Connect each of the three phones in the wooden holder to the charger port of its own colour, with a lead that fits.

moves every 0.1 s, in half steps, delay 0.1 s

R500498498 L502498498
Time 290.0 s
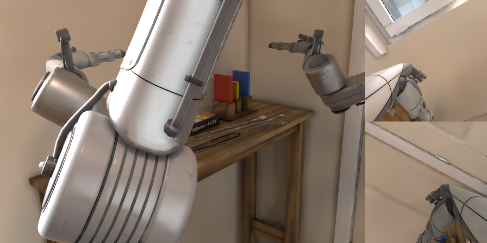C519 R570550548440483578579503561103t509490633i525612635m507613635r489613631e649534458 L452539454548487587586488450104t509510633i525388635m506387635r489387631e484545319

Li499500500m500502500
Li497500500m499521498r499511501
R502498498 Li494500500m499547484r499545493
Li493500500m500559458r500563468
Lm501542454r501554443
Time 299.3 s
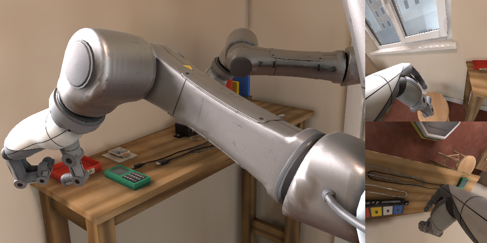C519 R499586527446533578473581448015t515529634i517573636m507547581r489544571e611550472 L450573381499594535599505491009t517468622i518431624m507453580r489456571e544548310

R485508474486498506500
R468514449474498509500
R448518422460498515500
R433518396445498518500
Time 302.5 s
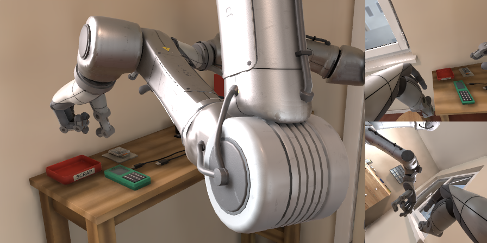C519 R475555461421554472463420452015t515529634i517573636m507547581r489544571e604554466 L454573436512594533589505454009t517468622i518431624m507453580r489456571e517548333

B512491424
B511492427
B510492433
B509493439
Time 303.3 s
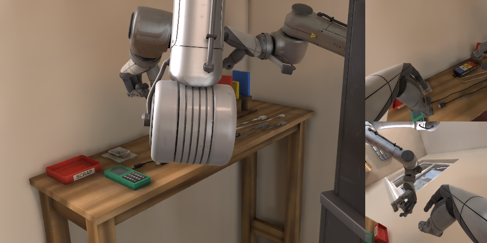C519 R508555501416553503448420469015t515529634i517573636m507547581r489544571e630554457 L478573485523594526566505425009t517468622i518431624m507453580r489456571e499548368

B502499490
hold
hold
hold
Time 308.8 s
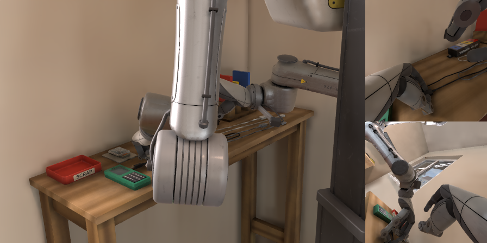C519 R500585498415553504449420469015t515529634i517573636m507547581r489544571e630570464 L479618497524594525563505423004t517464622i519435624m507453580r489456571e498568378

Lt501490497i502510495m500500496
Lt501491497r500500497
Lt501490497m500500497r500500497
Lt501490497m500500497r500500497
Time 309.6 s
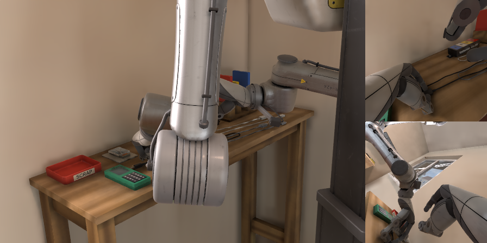C519 R500585498415553504449420469015t515529634i517573636m507547581r489544571e630570464 L479618497524594525563505423002t517463622i519436623m507453573r489455564e498568378

L500496500t501491498m500500497r500499497
L502494500t501492498i501507498
L502492498t500495498i500504498m500499498r500499499
L502492498t500496499i500503499
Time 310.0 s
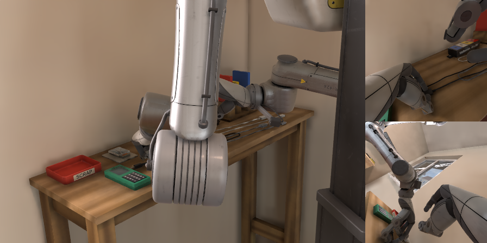C519 R500585498415553504449420469015t515529634i517573636m507547581r489544571e630570464 L479618497524594525563504423002t517463622i519436624m507453569r489454561e498568378

R500500496 L500490498m500499500r500500501
R490504488502498500500 L502474498t500496499m500500501
R481506477 L502458498502498500500i501504498m500500502r500501502
R479506473 L502448494504498492500e482494489
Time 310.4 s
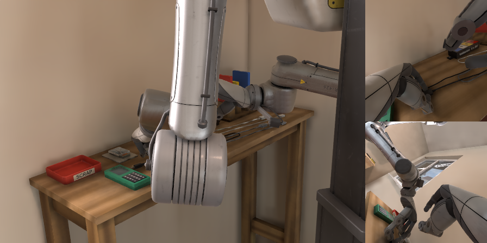C519 R499586497415553503449420469015t515529634i517573636m507547581r489544571e630570464 L479615497524594525563505423003t517463622i518435624m507452569r489454561e497568378

R483506475500500498500 L504446492509498482500e471490481
R489504484 L508456488513498474500e475488475
R496500494 L508468486515498470500e481486469
R502498498 L510474486515498468500e481482469
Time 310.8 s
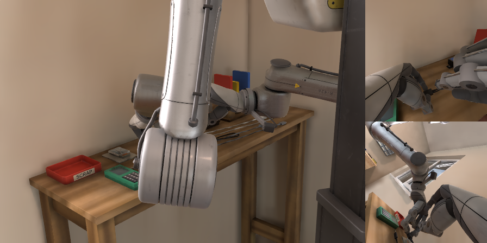C519 R495588492416554503448421468015t515529634i517573636m507547581r489544571e627571462 L480604496534589531565502424003t517463622i519435624m507452570r489455563e493566374

L508476486515498468500e481482469
L508476486515498466500
L508476486515498468500
L508478486515496470500
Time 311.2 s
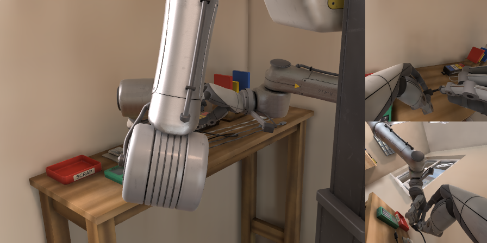C519 R495588492416554503448420469015t515529634i517573636m507547581r489544571e627571462 L483599493553574541566494425003t517463622i519435624m507452570r489455563e489562367

L510480488513496472500
L508484490511498478500
L504490492506500486500
hold
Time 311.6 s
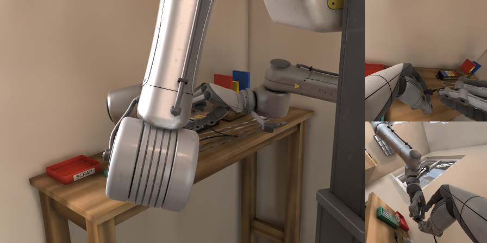C519 R495588492416554503448420468015t515529634i517573636m507547581r489544571e627571462 L485594492565558549566489426003t517463622i519435624m507452570r489455563e486558361

L502498498502500498500
hold
hold
hold
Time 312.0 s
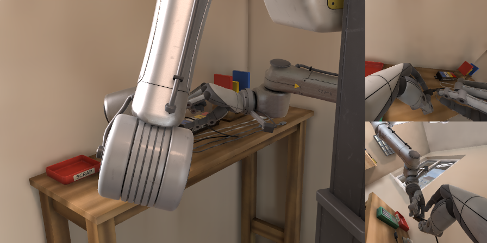C519 R495588492416554503448420468015t515529634i517573636m507547581r489544571e627571462 L485593491567555550565488425003t517463622i519435624m507452570r489455563e485557360

hold
R492506502498498506500
R480514505496496512500t501502500i500497500
R472518505496498512500t501505500i500494500
R470516501
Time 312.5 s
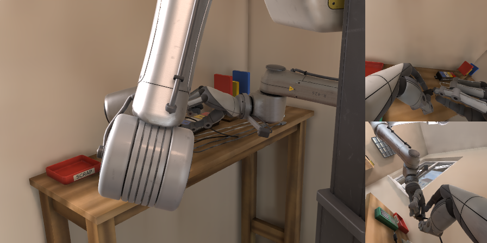C519 R492589493413549501453417469013t515529634i517571636m507547581r489544571e623571461 L485593491567555550565488425003t517463622i519435624m507452570r489455563e485557360

R482510497500500502500i500495499
Rt501514496i502485495m500500497r500500498
R504498500500500500500t500501500i500500499m500500499r500499500
Ri500503501
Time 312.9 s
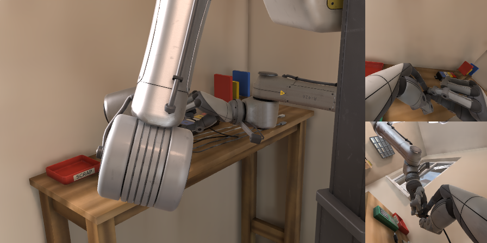C519 R488591493412547501455416470000t517538633i518560634m507547579r489544570e617571460 L485593491567555550565488425002t518462622i519436623m507452570r489455563e485557361

Rt500502500i500499500 Lt500496499i500504499
Rt502519493i503482493m500500498r500501498 Lt500496499
Rt504533485i506468484m500500496r500500497
R502498498t504533484i506470484r500500497 Li501504498
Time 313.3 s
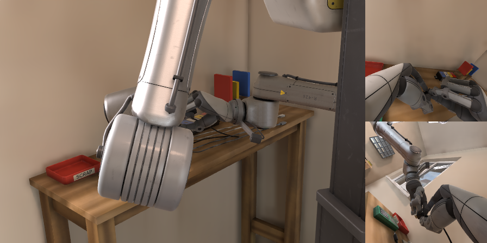C519 R488591493412548500455416470000t517540633i518559633m507547578r489544570e617571461 L485593491567555550565488425002t518462622i519436624m507452570r489455563e485557360

Rt503532484i506471484m500500497r500500497
Rt503532484m500500497r500500497
Rt504532484m500500497r500500497
Rt503532484m500500497r500501497
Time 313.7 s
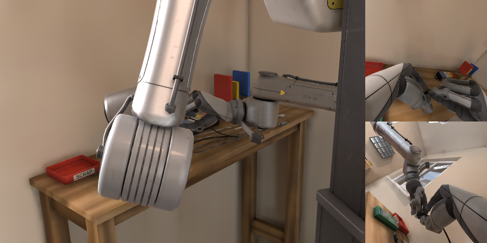C519 R488591493412547500455416470000t517541633i518558633m507548574r489543566e617571460 L485593491567555550565488425002t518462623i519436623m507452570r489455563e485557360

Rt503532484m500500497r500501497
Rt503532484m500500497r500501497
Rt503532484m500500497r500501497
Rt503532484m500500497
Rt503532484m500501497r500501499
R502498500t503532484r500502499
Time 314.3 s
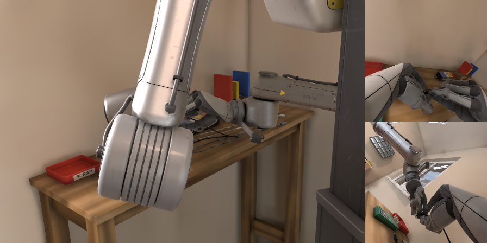C519 R488591493412547500455416470000t517541633i518558633m507548568r489545561e617571460 L485593491567555550565488425002t518462623i519436623m507452570r489455563e485557360

Rt503532484
Rt503531484
Rt503531484
Rt503531484
Rt503531484 Lt500498499i500502499
Rt503531484 Lt500501500i500501500
Rt503531484i506471483 Li500499500
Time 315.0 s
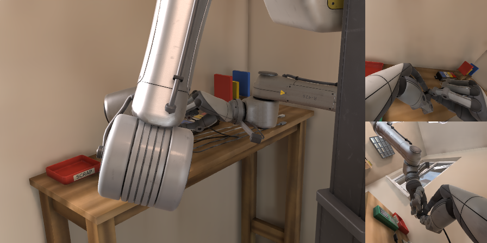C519 R488591493412547500455416470000t517541632i518558633m507549567r489547560e617571461 L485593491567555550565488425002t518462623i519436623m507452570r489455563e485557361

Rt503531484 Lt500501500
Rt503531484 Lt500502500i500498500
Rt503531484 Lt500503500i500497500m500500502r500501502
Rt503531484 Lt499506500i499494500m500501506r500501505
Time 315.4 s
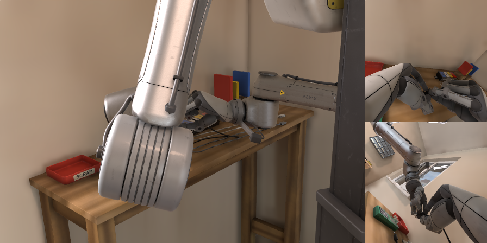C519 R488591493412547500455416470000t517541632i518558633m507549567r489547560e617571461 L485593491567555550565488425004t517463622i519435623m507452570r489455563e485557360

Rt503531484 Lt499507500i499493500m500500506r500501506
Rt503531484 Lm500500506r500501506
Rt503531484 Lm500500504
Rt503531484
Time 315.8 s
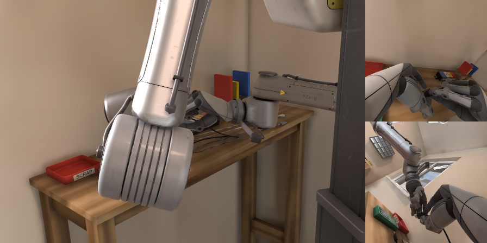C519 R488591493412547500455416470000t517541632i518558633m507549567r489547560e617571461 L485593491567555550565488425014t516470622i518428623m507452577r489456569e485557360

Rt503531485 Lm500500502r500500501
Rt503531485 L496492494
Rt503531484 L483480483
R506498508502498498500t503531484 L471482481496500506500
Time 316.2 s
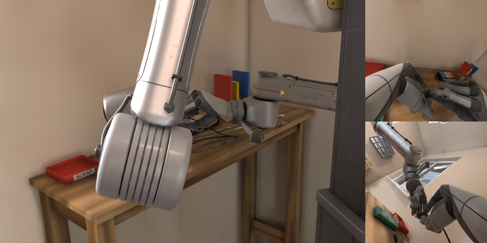C519 R488591493412547500455416470000t517541633i518558633m507549567r489547560e617571461 L484592490567555550565488425015t516471622i518427623m507453580r489456571e485557360

R509498524508498494500t503531484 L468498491489500518500
R515498546514496488500t503531484 L470516503483500525500
R522498567519496483500t503531485 L476524511481500529500
R523498579523494479500t503531485 L480528513481500531500
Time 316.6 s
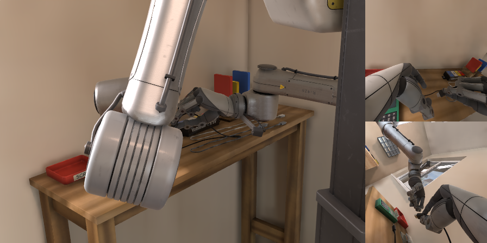C519 R490592501415553502450422463000t517541632i518558633m507549567r489547560e618569467 L477594489559568544567490426015t516471622i518427623m507453580r489456571e482556360

R525498583525494477500t503531485 L482530511481500531500
R525498585525494477500t503531485 L480530509481500531500
R525498583525494477500t503531485 L480530511481500531500
R523498583527494477500t503531485e504452578 L482528511483500529500
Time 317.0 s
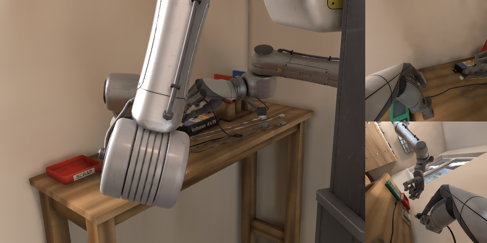C519 R496592520425565509441439447000t517541633i518558633m507549567r489547560e621562484 L471601491541585533568495427015t516471622i518427623m507453580r489456571e484561368

R525498587527494475500t503531485 L482526511483500527500
R525498587525496475500t503531485 L486522510485500524500
R525498585525496477500t503531485 L490518508489500518500
R525500583527494477500t503531485 L494510504494500512500
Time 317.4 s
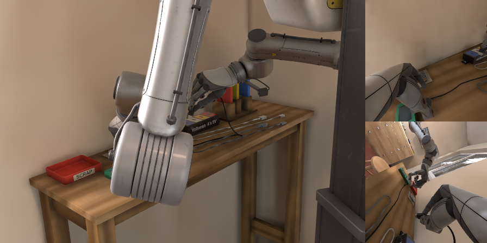C519 R501593539437575520434462435000t517541633i518558633m507549567r489547560e620552499 L466608494524595522569499427015t516471622i518427623m507453580r489456571e485565376

R525500583527494477500t503531485
R523498581525494477500t503531485
R522498575523494479500t503531485
R518508557519496483500t504534484i506469483
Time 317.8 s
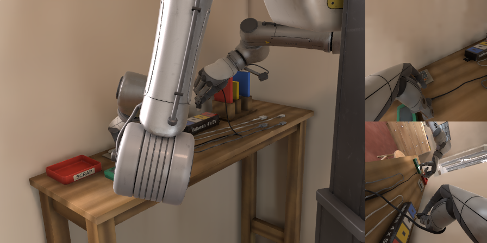C519 R507594558449580532433486427000t517541633i518558633m507549567r489547560e616542510 L466609494521596520569500427015t516471622i518427623m507453580r489456571e486566378

R511522530510498490500t504534484
R506522510504500496500t504534483
R502510500t504534483i506467482
Rt504534482
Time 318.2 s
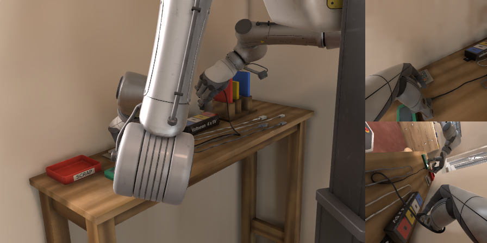C519 R509598565453581536434496425000t517541633i518559634m507549567r489547560e612537513 L466609494521596520569500427015t516471622i518427623m507453580r489456571e486566378

Rt504535483i506467481
Rt504535482i506466480
R500498498500502500500t504535482
R498502498498504500500t505536482i507466480
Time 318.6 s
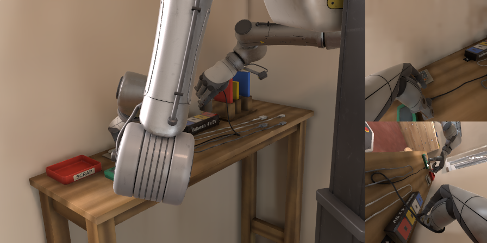C519 R508598565454581537434496425000t517541633i518558634m507549567r489547560e612538513 L466609494521596520569500427015t516471622i518427623m507453580r489456571e486566378

R498504496496504502500t504536482
R500504496t505536482
R500504498t504536482
R502506498t504536481
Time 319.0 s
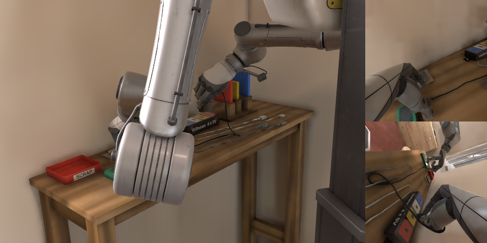C519 R508599564454581536432494427000t517541633i518558634m507549567r489547560e611538513 L466609494521596520569500427015t516471622i518427623m507453580r489456571e486566378

R502508498t504536481
R502508498t504536481
R502506498t504536481
R502504498t504536481
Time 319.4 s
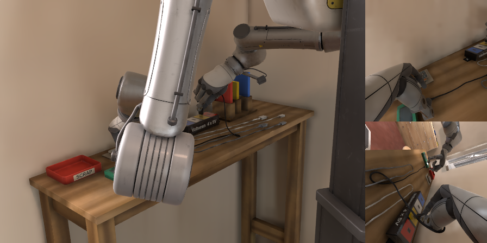C519 R508601565454581536432494427000t517541633i518558634m507549567r489547560e610538512 L466609494521596520569500427015t516471622i518427623m507453580r489456571e486566378

R502504498t504536481
Rt504536481
Rt504536481
Rt504536481
R502502498t504536481
